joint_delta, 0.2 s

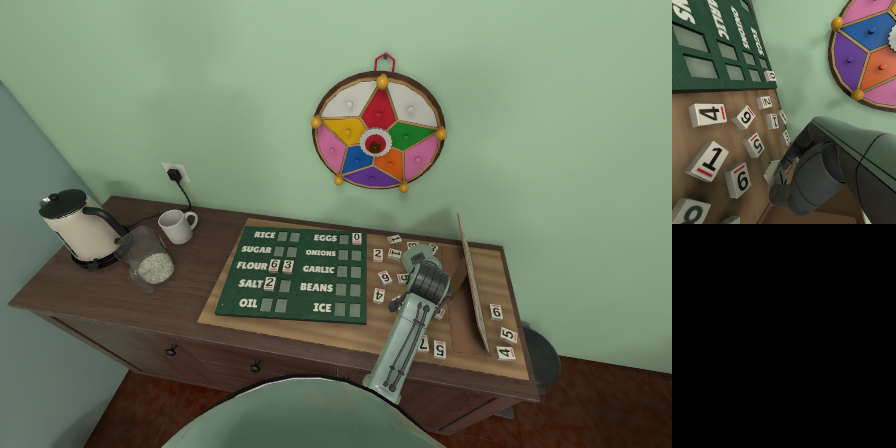R joints 47 6 112 8 -72 -53, 471 -394 85, -2 -50 -86, 100 -6 1, 13, tips 19 32 149, 21 76 150, 8 52 79, -13 50 70. Torso joints 674. Base. Head -16 49. Camera 105 -22 832, 63 -19 -75, -28 -96 0

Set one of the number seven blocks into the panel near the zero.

R495510492609468366487t502514497i501488497m500500499r500501498 B500500500
